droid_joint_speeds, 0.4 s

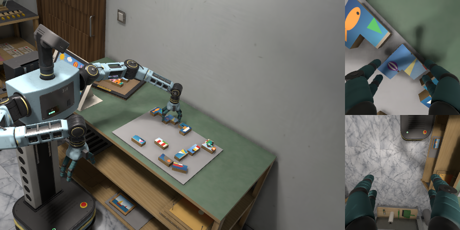R joints 113 48 -97 102 -73 97 144, 461 -191 290, 0 0 -100, 0 100 0, 112, tips 19 -66 131, 19 66 131, -19 66 131, -19 -66 131. L joints 52 79 -67 57 -89 75 15, 392 646 45, -2 1 -100, 79 61 -1, 87, tips 19 52 131, 19 -51 131, -19 -51 131, -19 52 131. Torso joints 700. Base. Camera 1183 -816 1301, -38 71 -59, 82 56 15

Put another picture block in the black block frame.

[0.00, 0.00, 0.00, 0.00, 0.00, 0.00, 0.00, 0.00, 0.000, 0.000, 0.000, 0.000, 0.000, 0.000, 0.000, 0.000, 0.000, 0.000, 0.000, 0.000, -0.03, -0.03, -0.01, -0.04, 0.01, -0.04, -0.02, 0.22, 0.000, 0.000, 0.000, 0.000, 0.000, 0.000, 0.000, 0.000, 0.000, 0.000, 0.000, 0.000, 0.000, 0.000, 0.000, 0.000]
